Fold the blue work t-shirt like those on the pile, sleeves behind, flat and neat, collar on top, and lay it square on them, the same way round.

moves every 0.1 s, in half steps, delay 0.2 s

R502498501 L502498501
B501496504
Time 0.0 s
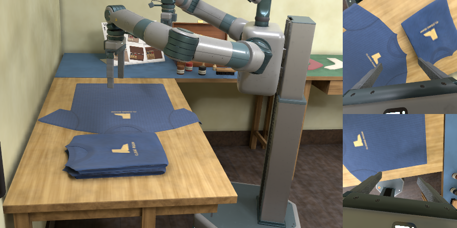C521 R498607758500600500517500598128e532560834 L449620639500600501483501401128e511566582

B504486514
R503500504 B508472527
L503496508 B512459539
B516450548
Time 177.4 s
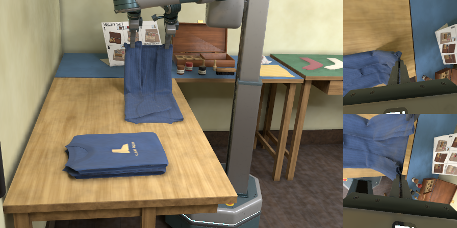C521 R499614788493587549487450586004e462527822 L453614782495593537487463592004e456541673

hold
R504498502502500501500
R502500505 L502498505
L503498508
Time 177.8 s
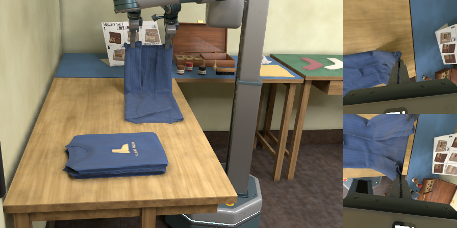C521 R499614788493587549487450586004e462527822 L453614782495593537487463592004e456541673

R502500505
hold
hold
R504498502
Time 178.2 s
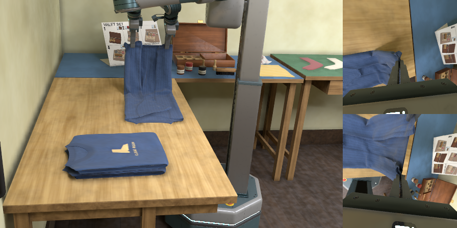C521 R499614788493586550488450586004e462527822 L453614782495593537487463592004e456541674

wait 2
R504498506500502500500 L504500506500502500500 B500500502
R505498509 L503500512 B500500505
R505498513500504500500 L504498520502504501500 B500500509
R508498517500506500500 L506498525502506501500 B500500511
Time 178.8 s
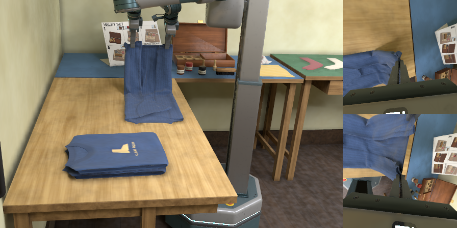C521 R499614788493587550488450586004e462527821 L453614782495593537487463592004e456541674

R508498521500508500500 L507498532502508501500 B500500514
R511500525500510500500 L508498539500508500500 B500500516
R511500529500510500500 L510498544500510500500 B500500518
R512500532500510500500 L510498549499510502500 B500500520
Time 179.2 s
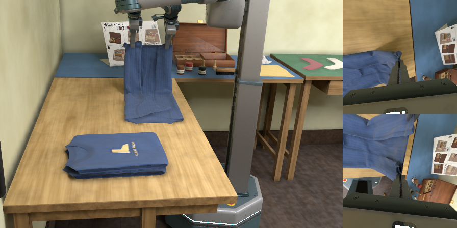C521 R499614788493587549487450586004e460527820 L453614781495593537487462592004e458541673

R511498534502512501500 L510498553499512502500 B500500521
R511498534502512501500 L510498553500512500500 B500500522
R513498535502512501500 L510498555500512500500 B500500522
R512498536500512500500 L510498555502512501500 B500500523
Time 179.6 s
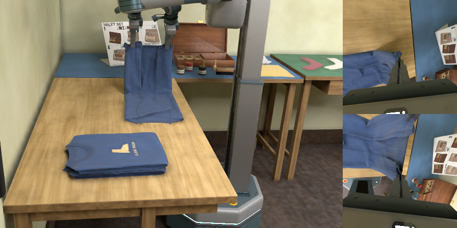C521 R499614788493587550487450586004e456527818 L453614781494593537487463592004e461541673

R512498536500512500500 L510498555502512501500 B500500522
R512498536500512500500 L510498553502512501500 B500500521
R511498534500512500500 L511498552500512500500 B500500520
R512498530500512500500 L509498548500510500500 B500500519
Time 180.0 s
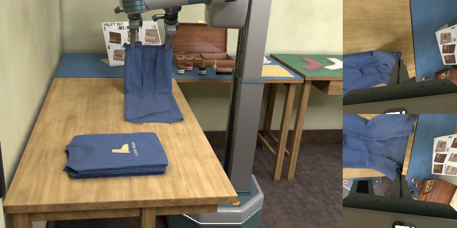C521 R499614788493587550487450586004e452527814 L453614781494593537487462592004e465542673

R512498527500510500500 L508498544500510500500 B500500516
R509498524502508501500 L507498536500508500500 B500500514
R508500521502506501500 L507498532 B500500511
R506498516 L506498525502504501500 B500500509
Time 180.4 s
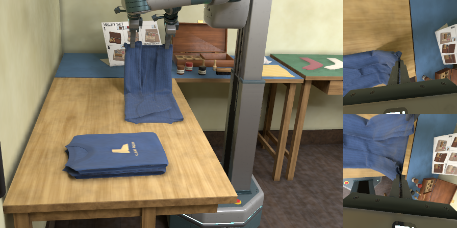C521 R499614788493587549488450586004e449527812 L453614782495593537487463592004e468542674

R506498511500504500500 L505498518502504501500 B500500506
hold
hold
hold
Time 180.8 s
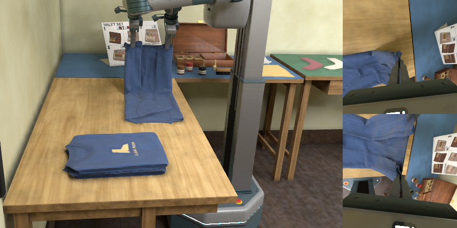C521 R499614789493586550488450586004e448527811 L453614783495593537487462592004e469543674

hold
hold
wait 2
B500505500
B500516500
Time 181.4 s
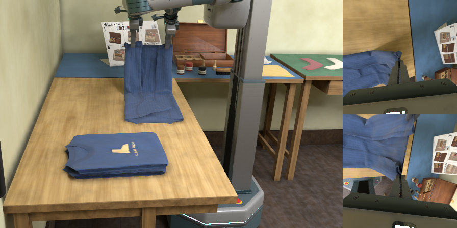C521 R499614789494587550488450586004e448527811 L454614783495593538488462592004e469543675

B501529500
B501542500
B501552500
B501559500
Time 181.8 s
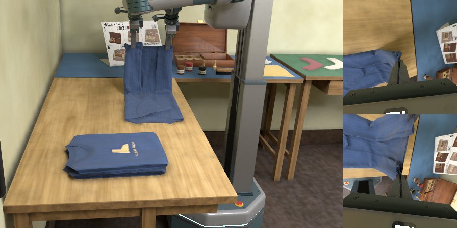C521 R500614782494587549488451586004e448527805 L454614776495593537488463592004e470543668

B501561500
B501560499
B501555499
B501547500
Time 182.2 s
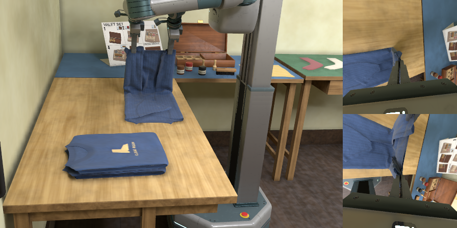C521 R503614754493586550488450586004e451527780 L458614748495592538488462592004e473543644

B501537500
B500525500
B500512500
hold
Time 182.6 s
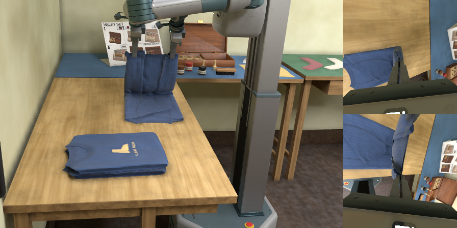C521 R506614735494586550489449586004e454527760 L460614729495592538488462592004e475543623

hold
hold
hold
hold
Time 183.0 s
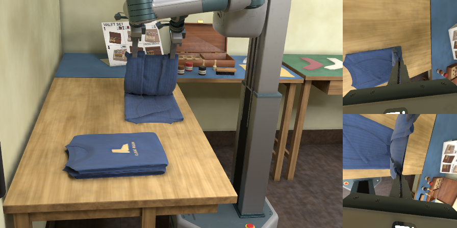C521 R506614735494587549489450586004e454527757 L460614729495593537488462592004e475543621

hold
hold
hold
hold
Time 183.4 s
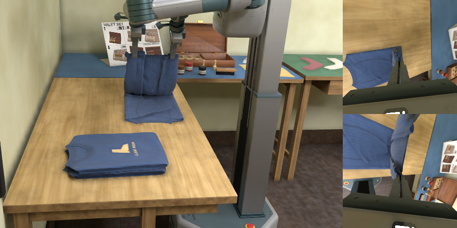C521 R506614734494586550488450586004e454527757 L460614728495592538488462592004e476543620

hold
hold
hold
hold
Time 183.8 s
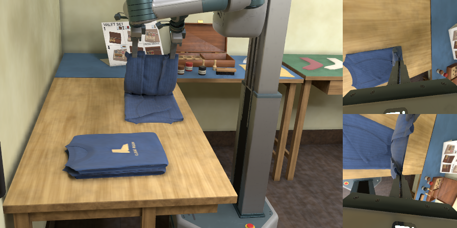C521 R506614734494587550489450586004e454527757 L460614729495593538488462592004e476543620

hold
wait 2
R504498491 L504498491
R505500480 L505500480502500501500
R505502465 L506502463504500500500
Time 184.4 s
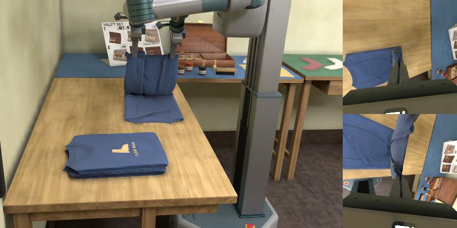C521 R506614734494587550489450586004e454527757 L460614729495593538488462592004e476543620

R507504452 L506504450506500501500
R507508437 L507508437508500502500
R509514429 L508512426508498502500
R509520423 L508520420508498502500
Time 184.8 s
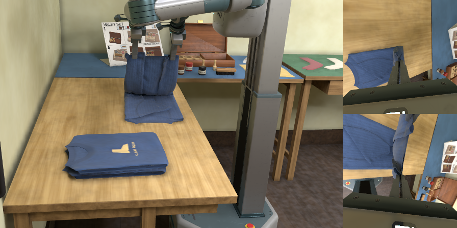C521 R506614728494586550489450586004e455528752 L461614723495592540488460591004e478544615

R509528423499498502500 L510526421506500501500
R510536425 L510538425506500501500
R511546430 L510546432
R510554436 L510554436504500500500
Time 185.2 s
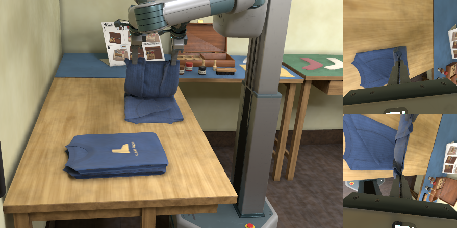C521 R507618716493586550488449585004e457531742 L462618710494590544488456589004e484547601

R508560440 L510560441504500500500
R506564443498500499500 L508562444
R506566445 L507566446504500502500
R506568450 L506568450504500502500
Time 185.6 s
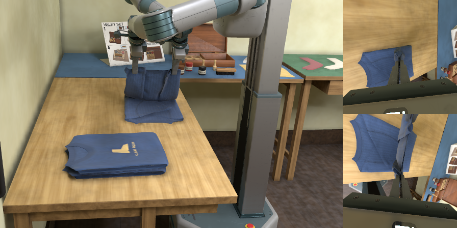C521 R509627705493586550488449585004e461538732 L463627699494589546488454588004e492552590

R506570454 L505570452504500502500
R505572456 L505572456504500502500e535528472
R506574459 L506574459504500502500
R504576462e529562476 L506578463
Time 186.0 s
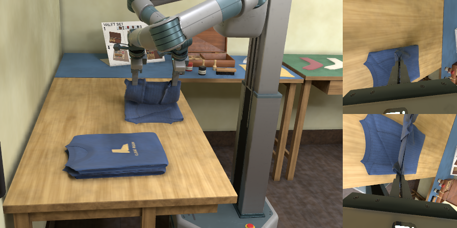C521 R509638697493586550488449585004e465546725 L464638691493588548488452587004e499558584

R506580468e532580488 L506578468
R506582474e532582493 L506582472502498501500
R506582478e534576494 L506580477
R504576482e532572497 L505576480
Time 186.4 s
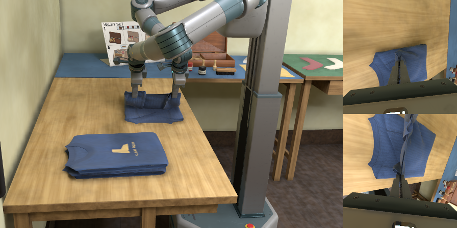C521 R510651690494586550488449585004e470556721 L464651685493587549488450586004e504562581

R505566485e531572504 L503566484500500500500
R504554491e526558506 L502554490
R503540495e519540502 L504540495
R501524498 L503524499
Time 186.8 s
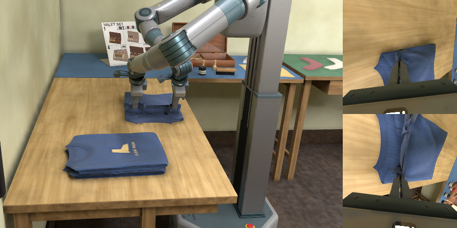C521 R510663687494586550488450586004e475568720 L465663681493586550488450586004e507568581

hold
hold
hold
hold
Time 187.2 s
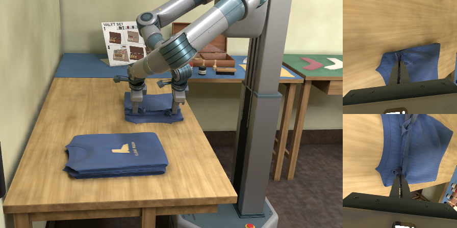C521 R510667686493587550488450586004e478573720 L465667681493586550488450586004e508571582

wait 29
R501500503500500500524 L501498503500500500524
hold
hold
hold
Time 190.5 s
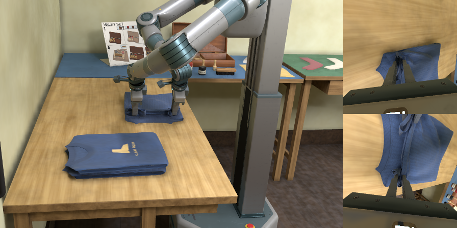C521 R510667686493587550488450586028e478574720 L465667681493587550488450586029e508571582

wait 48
R503496493497500501500 L504498491498500499500
R505496480494500499503 L505496480496500500503
R508492464489500499503 L508492464494500499500
R509486453483500499500 L509484453489500499500
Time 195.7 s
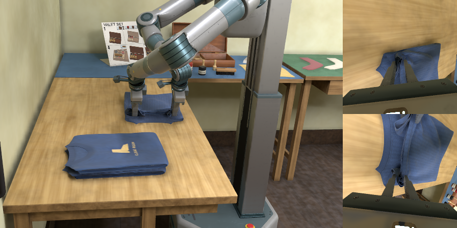C521 R510667686493587549488450586028e478574720 L465667680493587549488450586028e508571582

R509468451475500497500 L508468449479500497500
R507452457467500496503 L508450455470500497503
R502438486465500495500 L504438482464500497500
R500434515467500496500 L503434512462500496500
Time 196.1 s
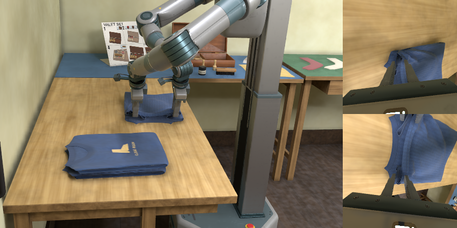C521 R512664678494591540487459590034e477572720 L466664672494590543487456589035e509568578

R496442542469500496500 L500442542462500496500
R494456561471500495503e447470610 L500454562463500494503
R493472572474500494500e454478618 L499470574469500495500
R492484580478500496500e462484619 L498482581475500497500
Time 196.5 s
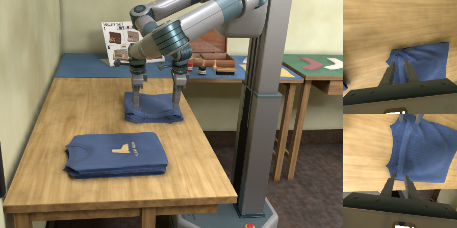C521 R511655680496597522487477596037e469567731 L466655674496597524487475596038e501560583

R493492585482500496500 L496492584479500497500
R493494587484500497500 L497494587481500498500
R492496589486500498500 L496496589483500499500
R490498588486500498503 L495496591485500500503
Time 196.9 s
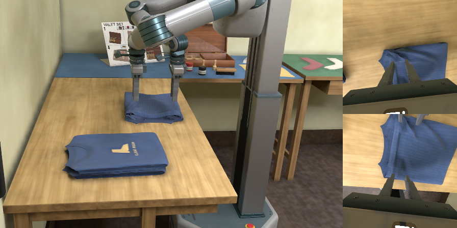C521 R510652693499600510486490599037e462564749 L466652687499599510486490598037e488559600

R492498589486500498500e494488627 L495498591486500498500
R491498586487500499500 L494496588487500499500
R492498580489500499500 L496496580489500499500
R494498570492500498500 L497496569491500500500
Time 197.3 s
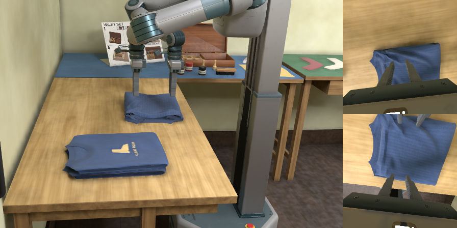C521 R508652707500600501486499599040e460564770 L464652701500600501486499599040e480559618

R496498556492500498500 L499498555491500500500
R498498541 L498498541
L500498524
L501498512
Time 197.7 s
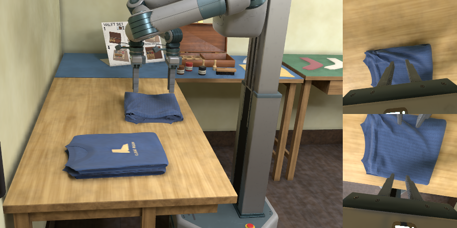C521 R506652718501600496486504599040e461562787 L463652712501600496486504599040e477560633

hold
hold
hold
R502498501
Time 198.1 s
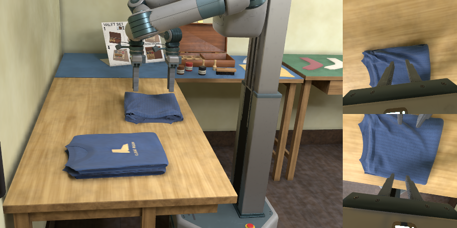C521 R506652720501600495486505599040e462561792 L463652714501600495486505599040e476560638

hold
hold
L502498496
hold
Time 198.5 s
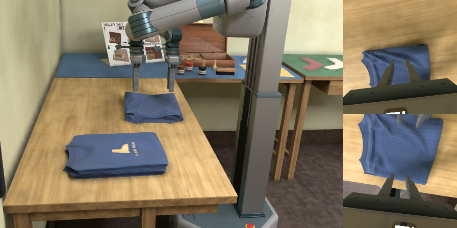C521 R506652720501600495486505599040e462561792 L463652714500600495486505599040e476560638

hold
hold
hold
R500500509 L500498509
R499500522498500499500e503486528 L499498522
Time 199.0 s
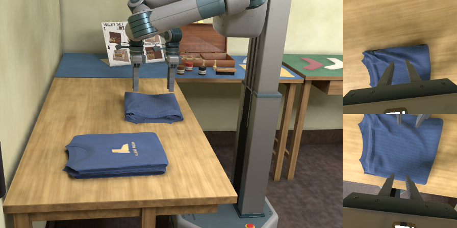C521 R506652720501600495486505599040e462561792 L463652714500600495486505599040e476560637

R496500538 L498500539498500499500
R493500554 L493500552e495500562
R491502571497500501500 L492504569496500498500
R490506584496500500500 L489506581496500500500
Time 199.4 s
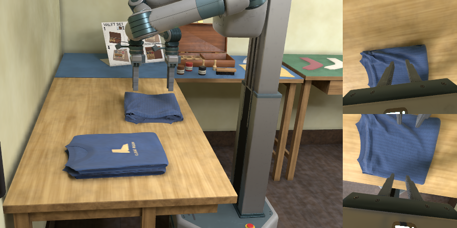C521 R505652724501600495486506599040e462560795 L463652718501600494486506599040e476560640

R489510590 L489510590496500500500
R491516591496500500500 L490514592496500500500
R491524586496500500500e563494620 L490524588496500500500
R492536580496502500500e571506613 L492536580
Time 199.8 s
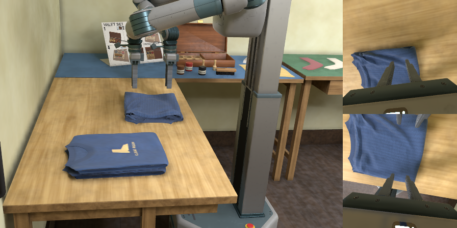C521 R503653737501600492486508599040e467557811 L460654731502600492486508599040e476561655

R494554565e561516583 L495554564497500501500
R496570547498500499500 L497568545
R499576526 L497574525
R499572511 L498570508
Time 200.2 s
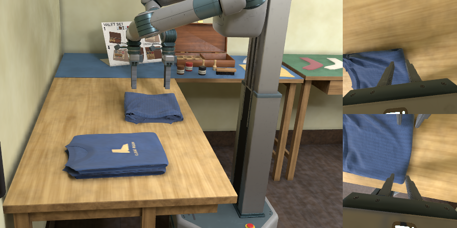C521 R501660750501599490487510599040e477558829 L459660744502599489486511598040e479565672

R501558503 L502558501
R503544499 L503544499
R503526499 L502526501
hold
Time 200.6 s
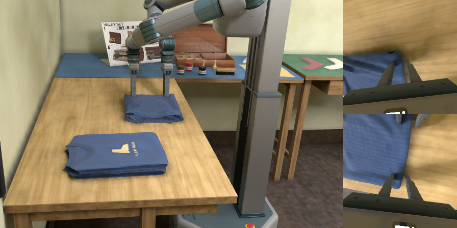C521 R501671752502599490486510598040e481563831 L458671746502599489486511598040e484572678

L503506499
hold
hold
R503506499502500501496 L502504496502500501496
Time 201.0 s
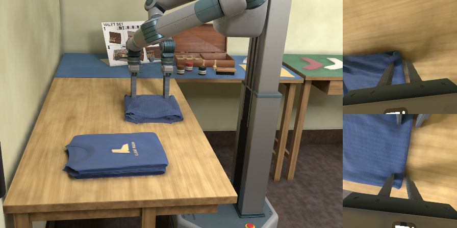C521 R501673752502599489486511598040e482565830 L458673746501599489486511598041e485574680

R504504497502500501492 L503504495502500501492
R504506497 L503504495
R502506496503500499496 L503504495503500499496
R503506495 L503504493
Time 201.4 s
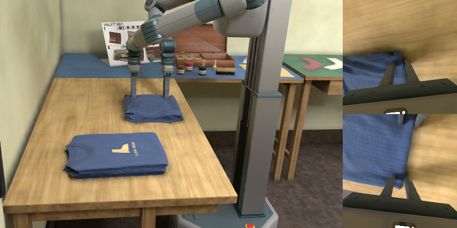C521 R501673752501599489486511598032e482565831 L458673745501599489486511598033e485574680

R503506495503500499495 L503506493503500499495
R503506495502500501500e491502487 L502506490
R503506495502500501495 L503506493502500501496
R503506493 L502506490
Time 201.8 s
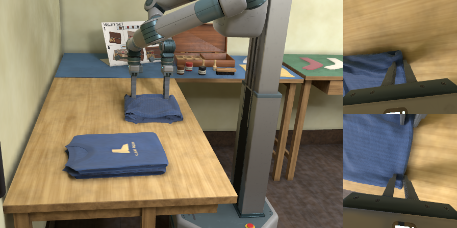C521 R501673751502599489486511598026e481565830 L458673745501599489486511598025e485574679

R503508495502500501495 L502506490501500498494
R503506495 L502506490501500498500
R503508495503500499494 L503506488501500498495
R503508493 L503506488
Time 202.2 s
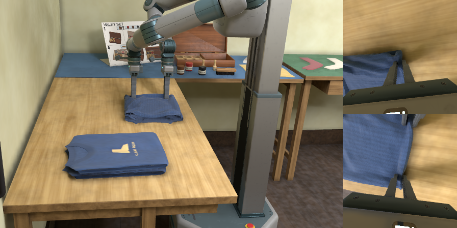C521 R501673750501599489486511598018e480565829 L459673744501599489486511599019e485574677

R503508493503500499492 L501506487500500500492
R503508493502500501492 L503506488500500500492
R505508494502500501495
R504508495500500500495
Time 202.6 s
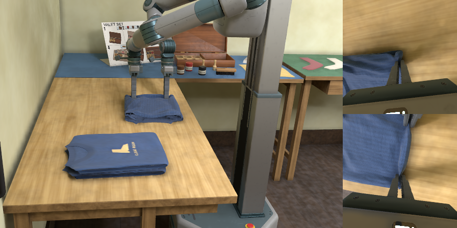C521 R501673749501599489486511598010e480565828 L459673743501599490487510599007e484574676

hold
hold
hold
L502508492
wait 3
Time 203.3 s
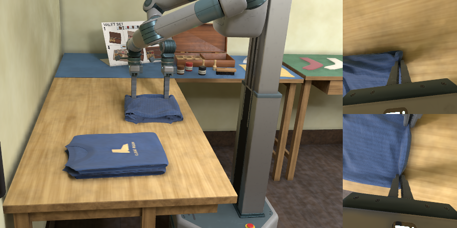C521 R501673749501599489486511598008e480566827 L459673743501599490487510599007e484574676

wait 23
R504498495503500499500 L502498492e497492496
R504486495 L501486489502498501500
R506470492504500500500 L501470487
R505454489506500501500 L501452487504500500500
R506436487508500502500 L504434486506500501500
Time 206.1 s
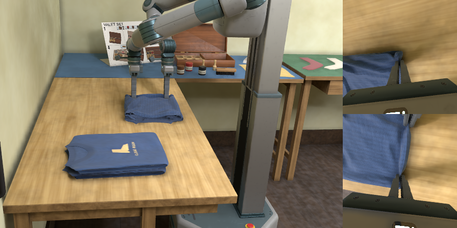C521 R501672749501599490486510599007e479566827 L459672742501600490486510599006e483573675

R505424485508500502500e470464475 L505422485508500502500
R506416483510500502500e462458467 L504414482510500502500
R505414480511500501500 L504414478511500501500
R506414477515500500500 L505414476511500501500
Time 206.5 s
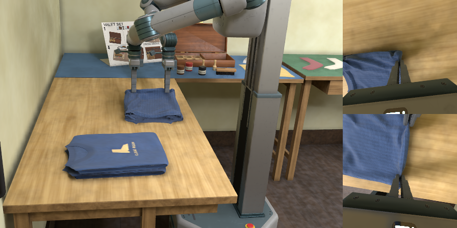C521 R502662747501600494486506599007e476563824 L459662740500600494486506599006e480568668

R506416477519500502500 L506416474513500500500
R506418472521500503500 L506418472515500500500
R507418470521500503500e446460402 L505418469514500502500e486458425
R509420467522500504500e448454394 L507418466514500502500e485458427
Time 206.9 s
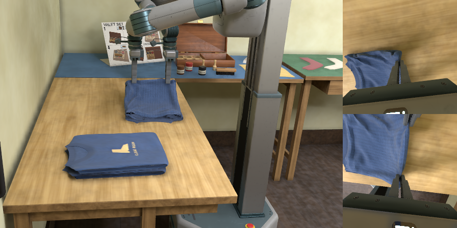C521 R502648743500600502486498599007e469556816 L459648737500600500486500599006e476561657

R507420466522500504500e450450389 L507418466514500502500e491458425
R508422464521500503500 L507420461515500500500
R509422462521500503500 L507420461513500501500
R508422460515500500500 L508422460509500500500
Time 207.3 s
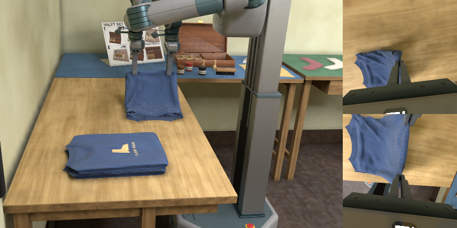C521 R503636738498599513486487598007e461550800 L460635732498600509486491599006e474554645

R509422458511500501500 L507422457
R507424457507500499500 L508424455
R506424454506500501500 L506424454
R507426452506500501500 L505426452
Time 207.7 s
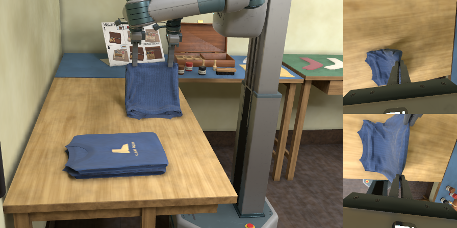C521 R504623732497598521487479597007e456542784 L461623725498599514486486598006e473548634

R507428448 L504428449
R505428447504500500500 L506430445
R506430445504500500500 L504430444
R506430445502500501500 L505430443
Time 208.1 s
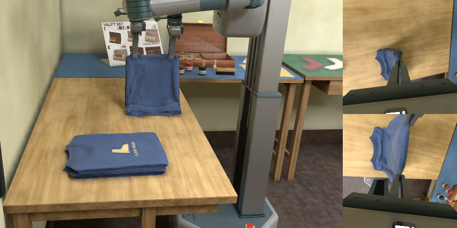C521 R504611724497597524487476596007e454533773 L461611718498599514486486598006e474541626

R505432443497500501500 L503432442
R504436440494500499500 L504434440e516456446
R500438438492500498500 L502436439e518458447
R498440437490500498500 L498438437e521456441
